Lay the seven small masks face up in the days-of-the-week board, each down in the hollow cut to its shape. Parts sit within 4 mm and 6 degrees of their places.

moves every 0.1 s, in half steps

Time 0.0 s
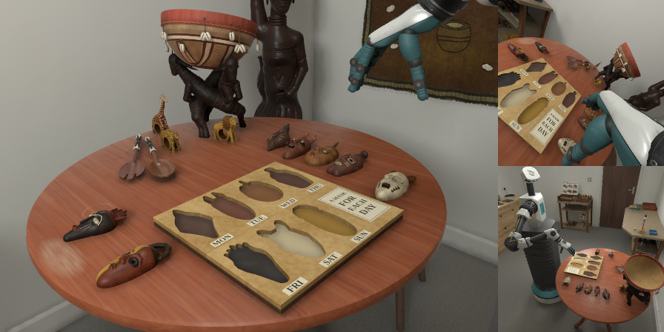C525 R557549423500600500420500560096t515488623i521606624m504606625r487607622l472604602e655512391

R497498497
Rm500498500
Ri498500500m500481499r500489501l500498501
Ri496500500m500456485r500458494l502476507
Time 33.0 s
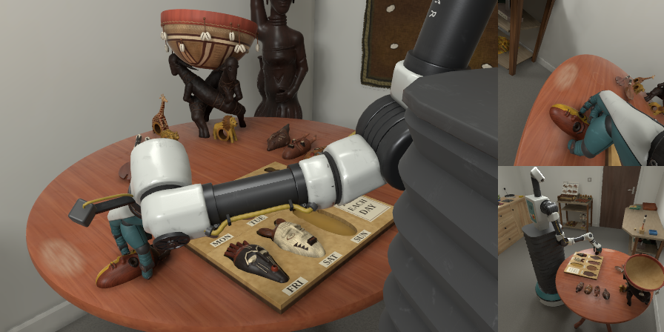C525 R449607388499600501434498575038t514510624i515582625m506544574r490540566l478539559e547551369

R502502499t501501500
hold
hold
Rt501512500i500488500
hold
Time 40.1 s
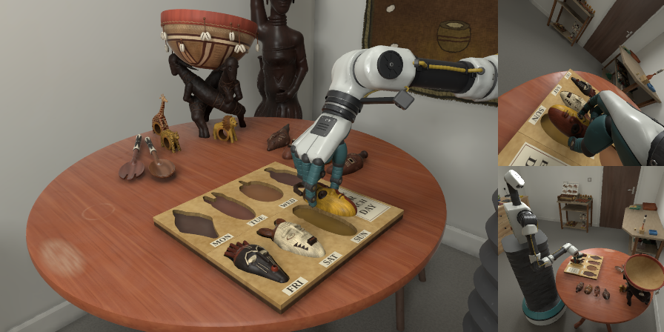C525 R529592410499600499427498431029t516514624i515572625m507545563r490543556l478542551e625546434

hold
hold
hold
R500504500500498500500t500521496
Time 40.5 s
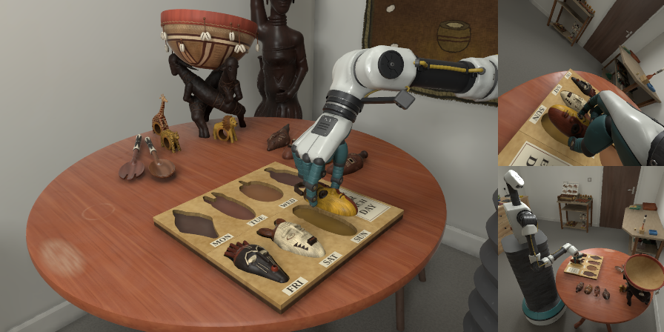C525 R529592411499600499427498431029t516514624i515572625m507545563r490543556l478542551e625546434

R501512502
R502526504500496500500
R503534501
R503536501
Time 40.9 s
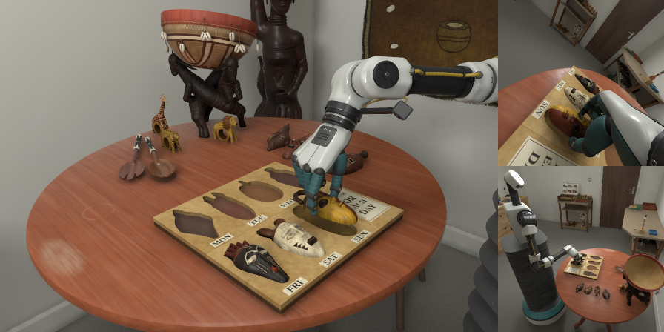C525 R530598411499600498429498430029t514515624i515572625m507545563r490543556l478542551e625546433

R500532500
R499520498
R499508498
hold
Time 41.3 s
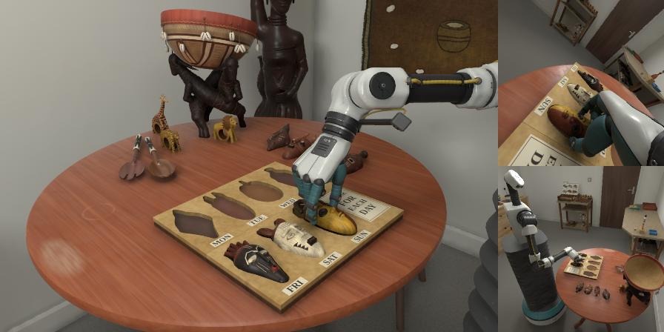C525 R530602412499600498429498430029t514515624i515572625m507545563r490543556l478542551e625547431

hold
Rt501510499i501490498
R499496498t500499500i500499500
Rt500498500i500502500
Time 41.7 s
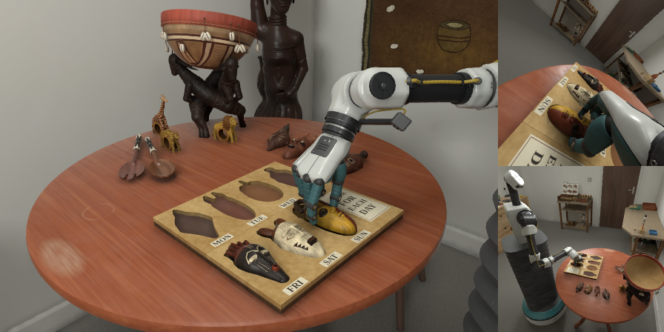C525 R530602412499600499429498430031t514513624i515573626m507545563r490543556l478542551e625547431

R499494498t500496500i500504500
R501482497t500493500i500511500m500499503r500499502l500499501
R501470497t500497500m500500506r500498504l501498505
R501456502500502500500i500506500m500500506r500499503l500499503
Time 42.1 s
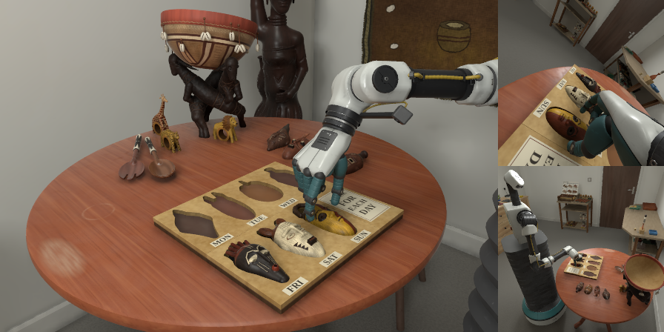C525 R530598412498600499429498430040t514508624i515583626m507544567r490541559l478540554e625546433

R503452507500506500500m500500506r500499506l501498506
R510464524500518500500m500499505
R518482542500534500500m500499504r500499505
R529494566500550500500m500500503r500500502l500500502
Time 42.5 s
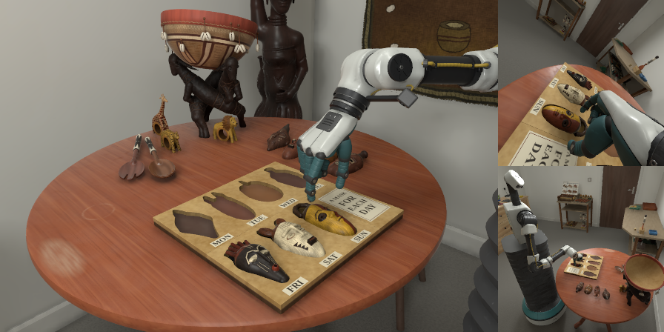C525 R532592418498600499418498443039t514509624i515584626m507543573r490541564l479539558e629542440

R536496582502564499500r500500502
R541498593502570499500r500500501l500500501
R541498593500572500500
R538498592500572500500
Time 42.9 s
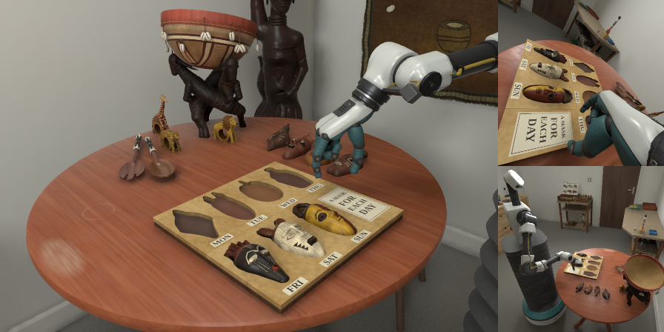C525 R540592435499600499402498481039t514509624i515584626m507544574r490541566l479539559e641530453

R538498592500572500500
R538498592503570501500
R538500592503572501500
R539500594502574499500
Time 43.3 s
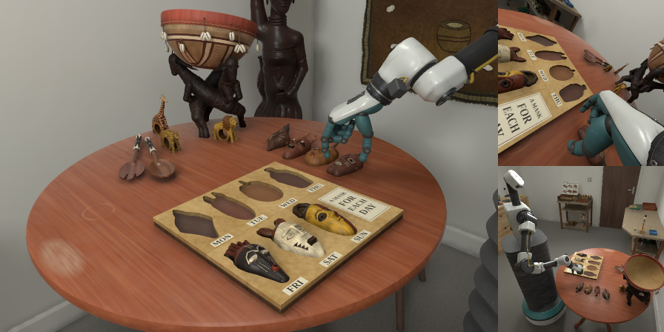C525 R549592456498600500407498536039t514509624i515584626m507544574r490541566l479539559e646517463

R538498597502574499500
R536502591502568499500
R533506581502562499500
R524508559502546499500
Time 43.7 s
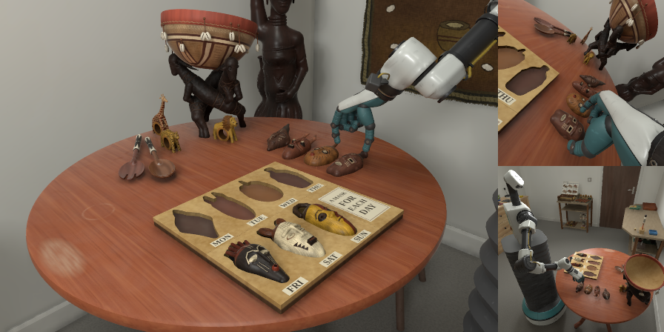C525 R556593473499600501432498573039t514509624i515584626m507544574r490541566l479539559e643507471

R516506537502530499500
R508506518502516499500
R502508505
R497508499
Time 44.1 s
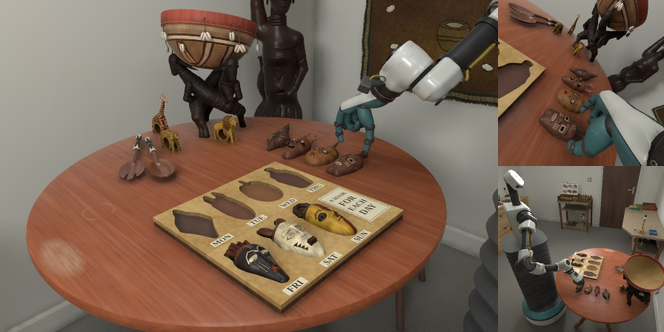C525 R558595477499600502439498580039t514509624i515584626m507544574r490541566l479539559e643508470

hold
R497500497
R499500498
hold
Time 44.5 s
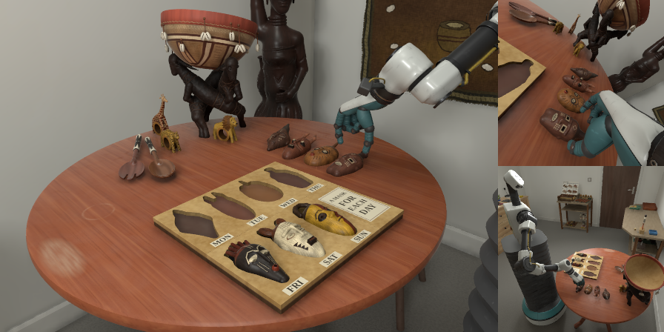C525 R558596477499600502439498579039t514509624i515584626m507544574r490541566l479539559e644510469

hold
R499504498
R499514498
R499530498501500502500
R499542498
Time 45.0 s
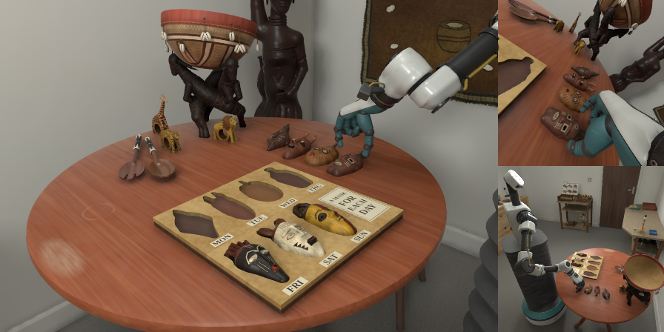C525 R558599477499600502439498579039t514509624i515584626m507544574r490541566l479539559e646515465

R499544498
R498538496
R499524498
R499510498
